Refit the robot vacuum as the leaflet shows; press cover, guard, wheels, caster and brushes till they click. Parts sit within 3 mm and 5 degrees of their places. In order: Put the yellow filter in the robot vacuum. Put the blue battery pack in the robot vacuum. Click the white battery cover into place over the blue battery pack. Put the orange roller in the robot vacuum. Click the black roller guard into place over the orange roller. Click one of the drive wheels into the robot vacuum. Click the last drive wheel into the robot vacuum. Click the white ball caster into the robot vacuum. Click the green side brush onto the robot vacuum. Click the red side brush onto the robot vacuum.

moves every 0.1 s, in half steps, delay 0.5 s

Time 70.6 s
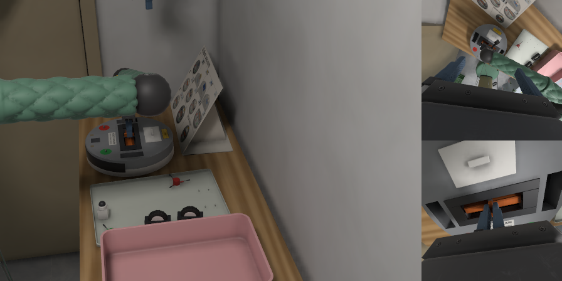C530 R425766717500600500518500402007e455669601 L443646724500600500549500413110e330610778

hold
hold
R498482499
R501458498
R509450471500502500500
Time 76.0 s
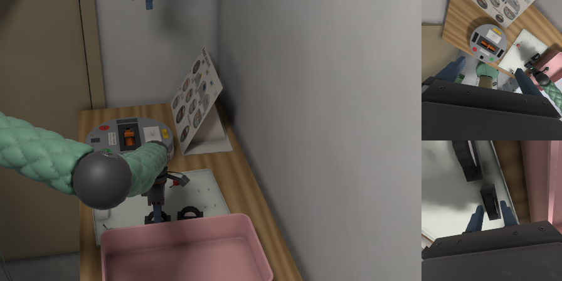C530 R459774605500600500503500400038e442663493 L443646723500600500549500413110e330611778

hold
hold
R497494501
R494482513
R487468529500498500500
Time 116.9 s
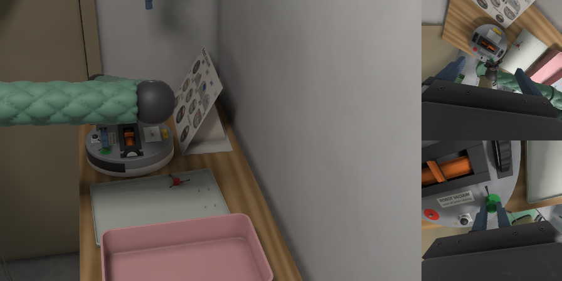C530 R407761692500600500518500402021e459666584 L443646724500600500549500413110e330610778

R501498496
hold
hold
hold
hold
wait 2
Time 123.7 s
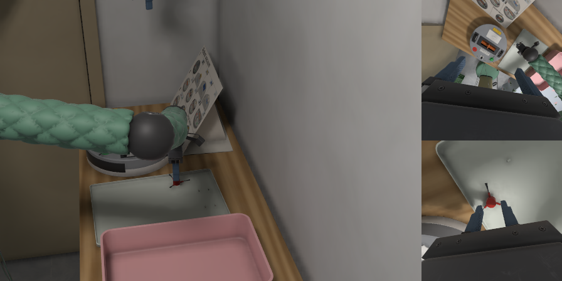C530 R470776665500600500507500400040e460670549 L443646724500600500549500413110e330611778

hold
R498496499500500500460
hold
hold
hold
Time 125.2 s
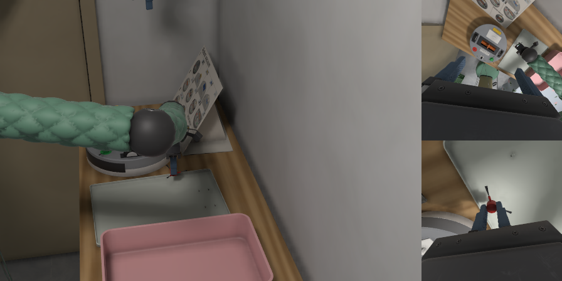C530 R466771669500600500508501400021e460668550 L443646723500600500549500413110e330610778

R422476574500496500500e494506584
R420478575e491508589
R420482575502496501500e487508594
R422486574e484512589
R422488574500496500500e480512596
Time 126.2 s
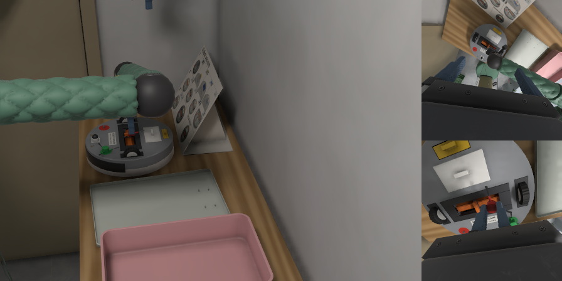C530 R427756708500600500514500401021e459663589 L443646724500600500549500413110e330611778

R446516550e469522566
R463522532502498501500e474526549
R481520515
R493512502
hold
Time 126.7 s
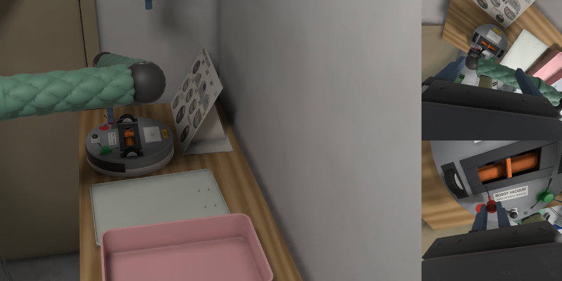C530 R406756729500600499517499401021e451665613 L443646724500600500549500413110e330611778

R501496498501500498500
hold
hold
R499496497
hold
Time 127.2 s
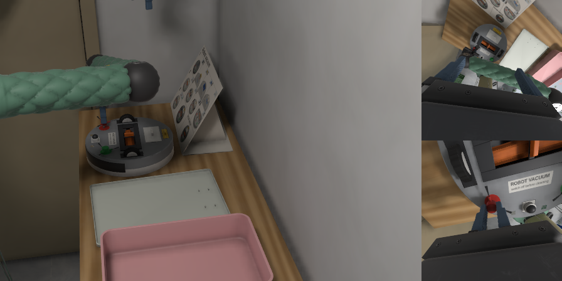C530 R400761735499600500517500402021e446669623 L443646724500600500549500413110e330610778

R500496494
hold
R500496494
hold
hold
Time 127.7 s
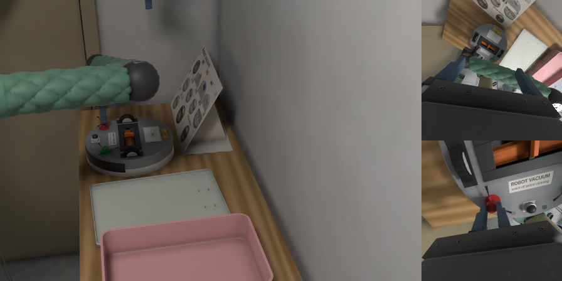C530 R400761735500600500518500402021e446669623 L443646724500600500549500413110e330610778

hold
hold
hold
hold
R498500499
R498506499
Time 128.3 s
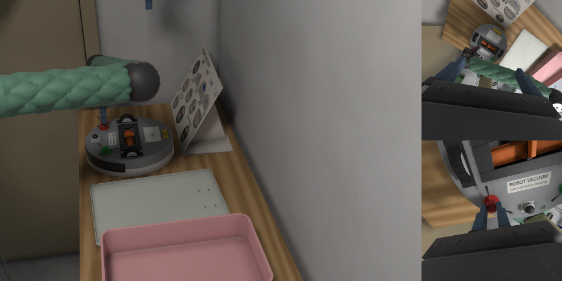C530 R400761734500600500517500402021e447669623 L443646724500600500549500413110e330610778

R496510499
R499514497
R499520497
R499526496
R501528498
R501538498e493526508
R501540498
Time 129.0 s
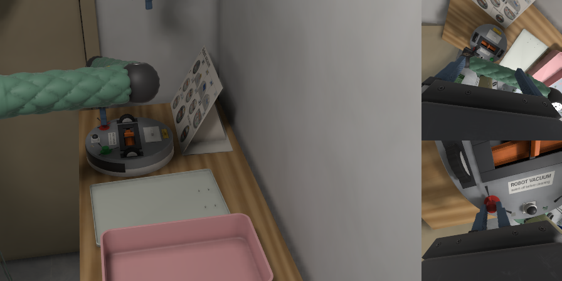C530 R400763735500600500517500402021e446670623 L443646724500600500549500413110e330610778

R501536498
R501516498
R501496498
R501492498
hold
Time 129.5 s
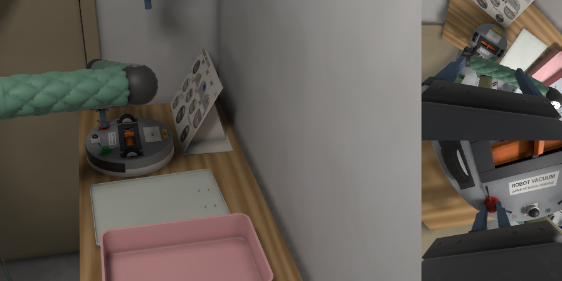C530 R400765735500600500518500402021e446672624 L442646723500600500549500413110e330610778

hold
hold
R497496495500500500500
hold
hold
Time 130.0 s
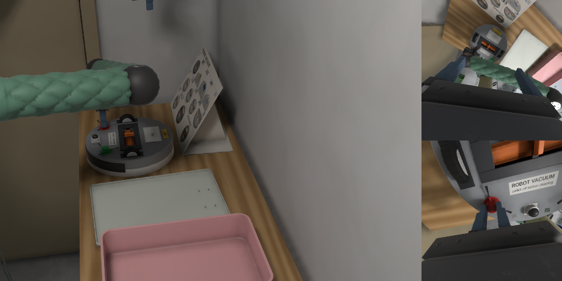C530 R400765735499600499518499402021e446672623 L443647725500600500549500413110e330611778

hold
R499496496
R499496496500500500500
hold
hold
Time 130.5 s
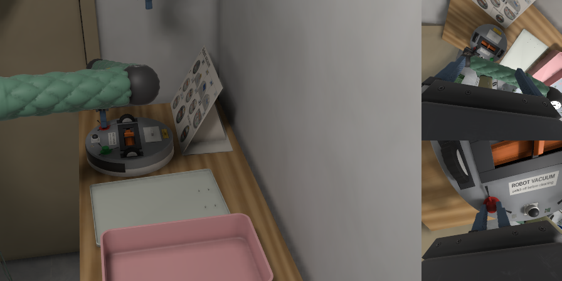C530 R400765735500600500517500402021e446672623 L443646724500600500549500413110e330611778

R499496496500500500515
hold
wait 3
R498484499
R500464500
R502438492
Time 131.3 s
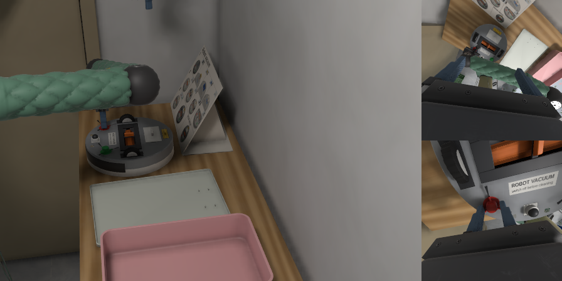C530 R400765734500600500518500402036e446672623 L443646724500600500549500413110e330611778

R509418480500500500534e512460483
R512406470e514450475
R513404466 Le511510497
R510416468e515464471
R511430472500500500500e510470474 Le514518494
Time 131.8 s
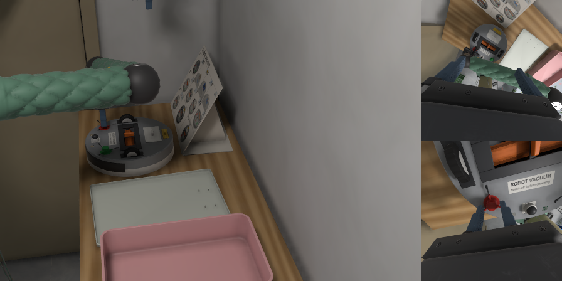C530 R400762734500600500518500402036e447670623 L443646724500600500549500413110e330611778

R508438482
R502462486
R500478494
hold
hold
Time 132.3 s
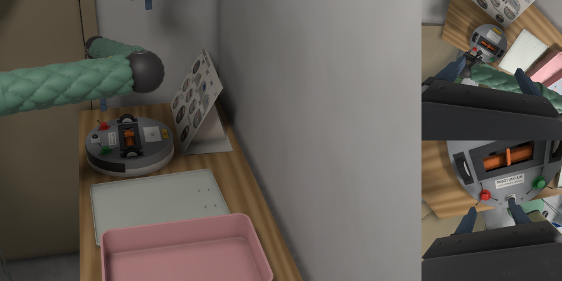C530 R402742729500600500518500402070e451657614 L443646724500600500549500413110e330611778

R499496497
hold
hold
hold
hold
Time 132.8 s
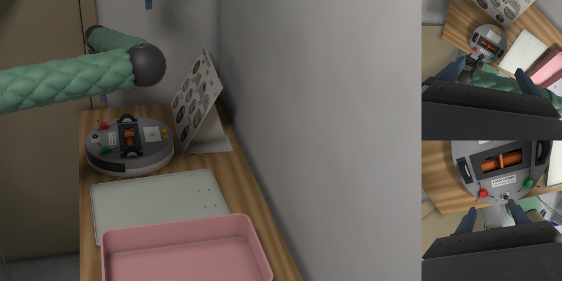C530 R404731725500600500518500402070e452652611 L443646724500600500549500413110e330611778

hold
hold
hold
hold
hold
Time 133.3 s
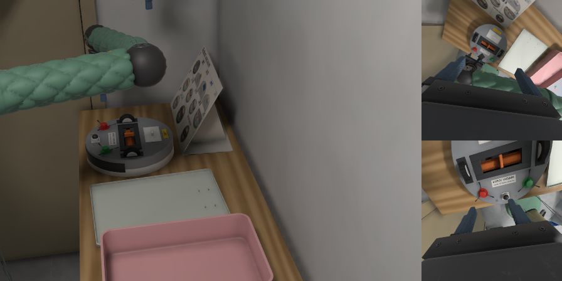C530 R404730725500600500518500402070e452652611 L443646724500600500549500413110e330611778

hold
hold
hold
hold
hold
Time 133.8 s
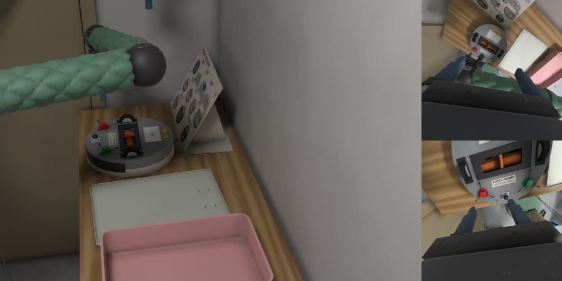C530 R404730726500600500518500402070e452652611 L443646724500600500549500413110e330611778

done
